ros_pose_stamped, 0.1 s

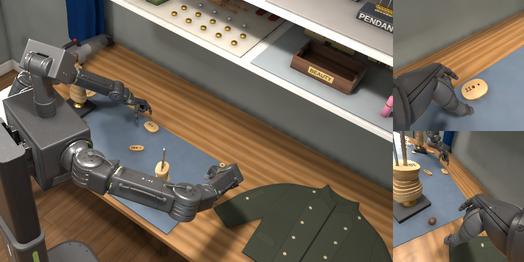R 539 -298 174, -19 15 -97, 62 78 0, 45, tips 13 0 105, 13 78 106, 6 36 62, -8 34 55, -18 33 50. L 615 239 69, 5 -40 -91, -99 -12 -1, 48, tips 13 2 104, 13 -80 106, 5 -36 62, -8 -34 55, -18 -33 50. Base. Camera -374 -1066 1596, 52 50 -70, 76 -64 11
right_pose: {position: {x: 0.5389, y: -0.2981, z: 0.1737}, orientation: {x: -0.327, y: -0.937, z: -0.040, w: 0.115}}
right_gripper: {position: 0.0446}
right_thumb: {thumb_x: 0.0125, thumb_y: 0.0001, thumb_z: 0.1048}
right_index: {index_x: 0.0126, index_y: 0.0785, index_z: 0.1056}
right_middle: {middle_x: 0.0056, middle_y: 0.0362, middle_z: 0.0623}
right_ring: {ring_x: -0.0083, ring_y: 0.0341, ring_z: 0.0552}
right_little: {little_x: -0.0178, little_y: 0.0330, little_z: 0.0497}
left_pose: {position: {x: 0.6153, y: 0.2389, z: 0.0689}, orientation: {x: 0.731, y: -0.650, z: 0.158, w: 0.136}}
left_gripper: {position: 0.0479}
left_thumb: {thumb_x: 0.0128, thumb_y: 0.0023, thumb_z: 0.1044}
left_index: {index_x: 0.0125, index_y: -0.0802, index_z: 0.1055}
left_middle: {middle_x: 0.0052, middle_y: -0.0363, middle_z: 0.0619}
left_ring: {ring_x: -0.0081, ring_y: -0.0340, ring_z: 0.0553}
left_little: {little_x: -0.0182, little_y: -0.0332, little_z: 0.0499}
base: {forward: 0.0000, left: 0.0000, turn_left: 0.000}

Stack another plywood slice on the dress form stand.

right_pose: {position: {x: 0.5390, y: -0.2984, z: 0.1735}, orientation: {x: -0.327, y: -0.937, z: -0.040, w: 0.115}}
right_gripper: {position: 0.0441}
right_thumb: {thumb_x: 0.0125, thumb_y: 0.0002, thumb_z: 0.1048}
right_index: {index_x: 0.0126, index_y: 0.0786, index_z: 0.1056}
right_middle: {middle_x: 0.0056, middle_y: 0.0371, middle_z: 0.0615}
right_ring: {ring_x: -0.0084, ring_y: 0.0341, ring_z: 0.0544}
right_little: {little_x: -0.0176, little_y: 0.0331, little_z: 0.0498}
left_pose: {position: {x: 0.6182, y: 0.2337, z: 0.0645}, orientation: {x: 0.731, y: -0.650, z: 0.158, w: 0.136}}
left_gripper: {position: 0.0476}
left_thumb: {thumb_x: 0.0129, thumb_y: 0.0023, thumb_z: 0.1045}
left_index: {index_x: 0.0125, index_y: -0.0804, index_z: 0.1055}
left_middle: {middle_x: 0.0052, middle_y: -0.0362, middle_z: 0.0613}
left_ring: {ring_x: -0.0081, ring_y: -0.0341, ring_z: 0.0554}
left_little: {little_x: -0.0180, little_y: -0.0333, little_z: 0.0497}
base: {forward: 0.0001, left: 0.0000, turn_left: 0.000}
